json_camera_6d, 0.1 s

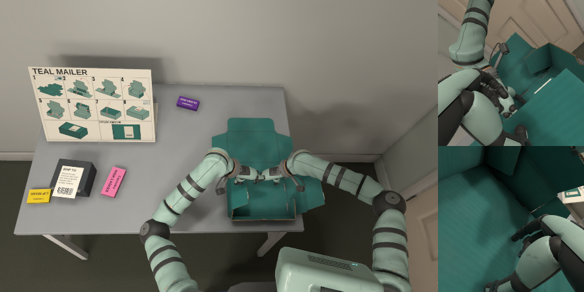R 180 143 1283, -7 47 88, -100 -7 -3, 45, tips 11 1 104, 12 81 104, 5 36 62. L 106 128 1160, 10 46 88, -99 14 4, 29, tips 13 -11 90, 13 -68 91, 5 -37 62. Base. Camera 1974, 7 -47 -88
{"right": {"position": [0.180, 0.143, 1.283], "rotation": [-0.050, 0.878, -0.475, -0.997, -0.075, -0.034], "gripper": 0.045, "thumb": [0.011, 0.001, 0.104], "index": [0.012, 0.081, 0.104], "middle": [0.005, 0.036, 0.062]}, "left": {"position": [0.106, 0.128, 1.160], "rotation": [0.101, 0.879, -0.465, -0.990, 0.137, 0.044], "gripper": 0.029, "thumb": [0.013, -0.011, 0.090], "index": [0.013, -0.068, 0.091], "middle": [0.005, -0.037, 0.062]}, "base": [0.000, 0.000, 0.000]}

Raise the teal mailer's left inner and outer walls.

{"right": {"position": [0.180, 0.142, 1.286], "rotation": [-0.051, 0.877, -0.478, -0.996, -0.080, -0.041], "gripper": 0.027, "thumb": [0.012, 0.006, 0.104], "index": [0.013, 0.075, 0.105], "middle": [0.005, 0.036, 0.062]}, "left": {"position": [0.106, 0.126, 1.163], "rotation": [0.101, 0.878, -0.467, -0.990, 0.137, 0.044], "gripper": 0.029, "thumb": [0.013, -0.011, 0.090], "index": [0.013, -0.067, 0.091], "middle": [0.005, -0.037, 0.062]}, "base": [0.000, 0.000, 0.000]}
